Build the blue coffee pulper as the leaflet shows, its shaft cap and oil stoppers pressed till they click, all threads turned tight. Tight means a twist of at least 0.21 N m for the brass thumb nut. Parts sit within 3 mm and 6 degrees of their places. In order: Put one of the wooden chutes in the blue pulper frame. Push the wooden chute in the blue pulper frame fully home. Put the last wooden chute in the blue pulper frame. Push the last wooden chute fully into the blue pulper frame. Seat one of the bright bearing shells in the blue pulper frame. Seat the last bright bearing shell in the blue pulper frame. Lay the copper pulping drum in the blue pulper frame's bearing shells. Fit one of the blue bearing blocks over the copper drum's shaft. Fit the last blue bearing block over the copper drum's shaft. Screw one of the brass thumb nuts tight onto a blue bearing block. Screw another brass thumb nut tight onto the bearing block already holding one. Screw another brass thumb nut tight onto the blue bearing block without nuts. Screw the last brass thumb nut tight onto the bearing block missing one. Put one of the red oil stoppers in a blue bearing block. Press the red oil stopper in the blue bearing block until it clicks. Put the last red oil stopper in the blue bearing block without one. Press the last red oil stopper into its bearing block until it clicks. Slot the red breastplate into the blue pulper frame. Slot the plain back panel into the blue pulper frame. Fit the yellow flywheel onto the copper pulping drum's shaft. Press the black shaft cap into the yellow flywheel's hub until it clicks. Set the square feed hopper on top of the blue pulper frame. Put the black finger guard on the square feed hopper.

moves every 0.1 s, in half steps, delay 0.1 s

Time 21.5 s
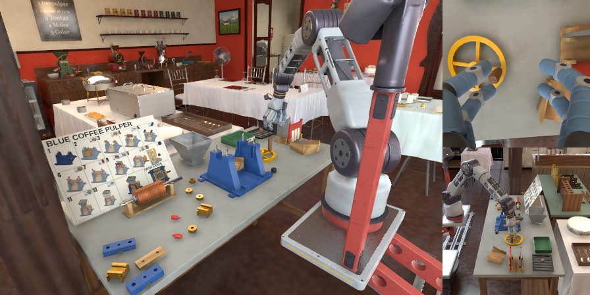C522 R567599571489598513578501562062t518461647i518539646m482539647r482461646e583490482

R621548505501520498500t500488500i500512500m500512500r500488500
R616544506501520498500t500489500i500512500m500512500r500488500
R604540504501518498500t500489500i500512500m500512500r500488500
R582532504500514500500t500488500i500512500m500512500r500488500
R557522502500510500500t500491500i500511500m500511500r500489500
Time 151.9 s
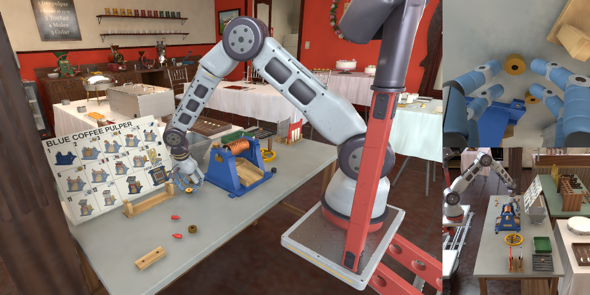C522 R464629475510597523409499542036t518474647i518526646m482526646r482474646e517497437

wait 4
R500502500
hold
hold
Rt500503500i500497500m500497500r500503500
Rt500507500i500494500m500494500r500505500
Rt500510500i500490500m500490500
Rt500505500i500496500m500496500r500505500
Rt500505500i500496500m500495500r500505500
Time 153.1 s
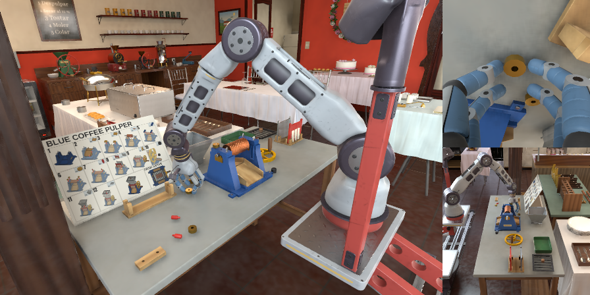C522 R465629475510597523409499542027t518479647i518521646m482521646r482478646e516497438

Rt500500499i500501500r500505500
Rt500504499i500495499m500496499r500503499
Rt500508497i500489496m500491496r500508496
Rt500513496i500483494m500485494r500513494
Ri500483494
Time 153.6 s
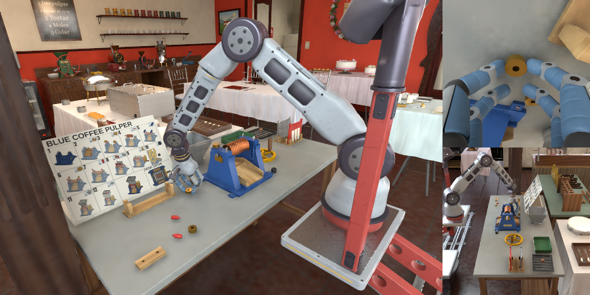C522 R465629475510597523409499542023t518481647i518519646m482514645r482485645e516497438

Rt500513495
R500490500t500513496r500504499
R500470500
R504444501498486499500t500510497i500486495m500499500r500502500
R510426503493464497500t500507498i500490497m500504502r500497502
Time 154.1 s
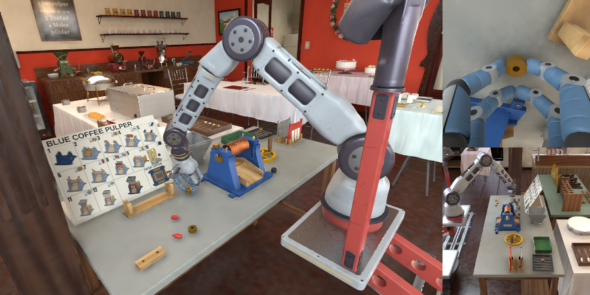C522 R465627475510597523409499542021t518482647i518519646m482505642r482492642e517496438

R517422504488444496500t500505498i500493498m500505502r500495502
R520428504485432496500t500506497i500491497m500503501r500497501
R522434502485426496500t500507497i500490497m500501500r500499500
R522436505487424497500t501509497i500488496m500497499r500503499
R525438504487422500500t501511497i500485495m500495498r500505498
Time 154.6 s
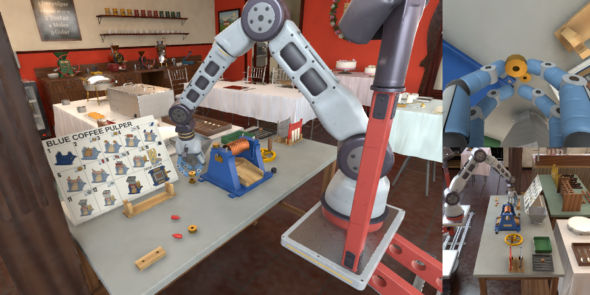C522 R468611476504598518400504503022t518481647i518519646m482509644r482489644e530484436

R526440506489422501500t500512496i500483494m500493497r500507497
R530444504492422504500
R532446505495422503500
R539450506496422505500t500511496i500484494m500497499r500502499
R541452507496422505500
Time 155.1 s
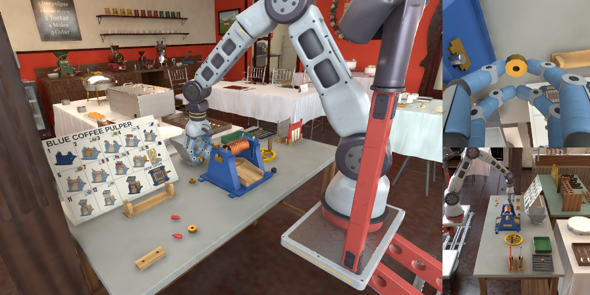C522 R475595477493599508424500435021t518482647i518519646m482506642r482493642e545475435

R546456506497422507500t500510496i500485495m500499500
R551460507498422509500i500486495r500501499
R555464508501422511500
R557466510503422513500
R555470508504426511500
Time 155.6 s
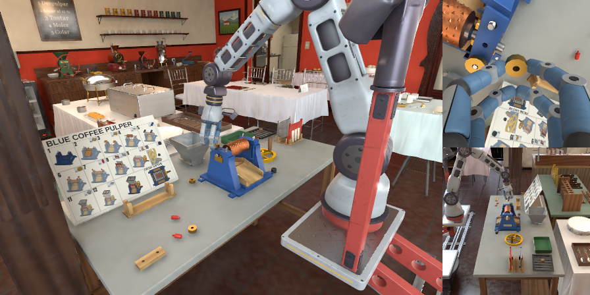C522 R487584478483599499482496402021t518482647i518519646m482506643r482492642e560469432

R553480507506432512500t500511496i500484494m500497498r500503499
R540498504504446511500
R523522503502468507500
R509530502
Rt500508497i500489496m500502501r500499501
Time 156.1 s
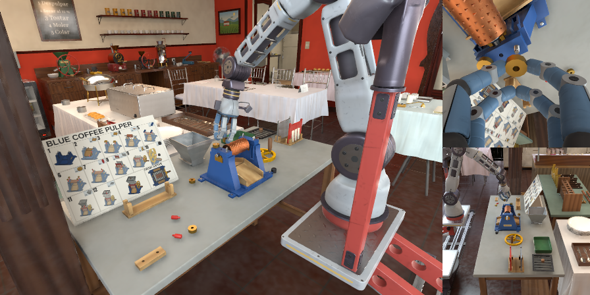C522 R498581480476597491532500405021t518482647i518519646m482505642r482492642e568466431

R500504500501500498500t500505498i500493498m500506502r500495502
hold
hold
Ri500492498m500501501
R498500499498500499500
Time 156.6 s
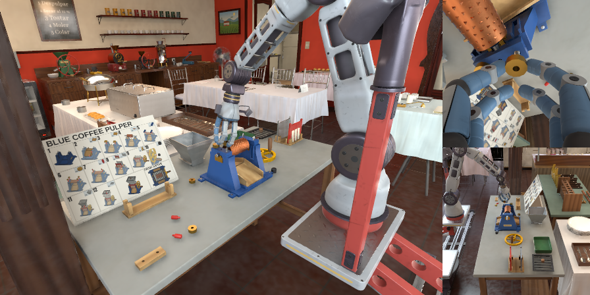C522 R498584480477597492533500406022t518481647i518519647m482511644r482488644e567467432

hold
R498502499500500497500
hold
R498506499
R501510498
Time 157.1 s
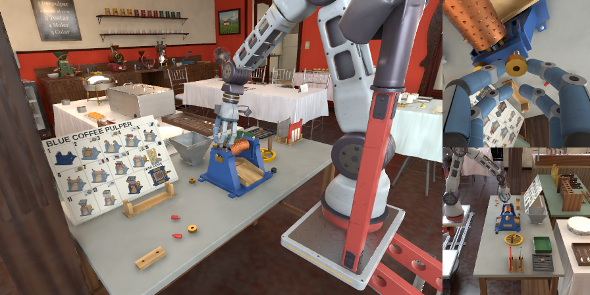C522 R498584480478597491533499406022t518481647i518519647m482511644r482488644e566467433

R500514500
R500512500
R500512500
R500512500
R500510500
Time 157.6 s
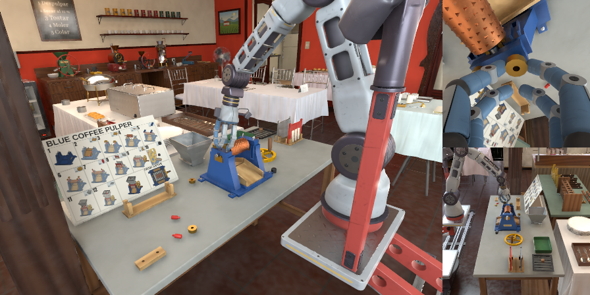C522 R498587479478597491533499406022t518481647i518519647m482511644r482488644e565467434

R500508500
R500504500
Ri500491497
Ri500490497m500499500r500501500
R500502500
hold
R500502503499522502500i500491497m500501500r500499500
